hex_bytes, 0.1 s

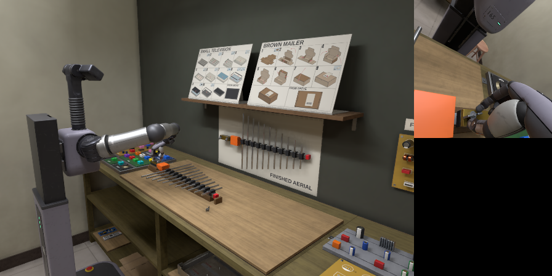R -282 485 1569, 0 100 0, -100 0 -1, 6, tips 13 26 105, 13 53 106, 5 37 62, -8 34 56. Base. Camera 572, 0 22 98, 100 0 0

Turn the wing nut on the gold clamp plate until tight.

8018027FC7F780DAD8ECB800800800800800800800800800800800800800800800
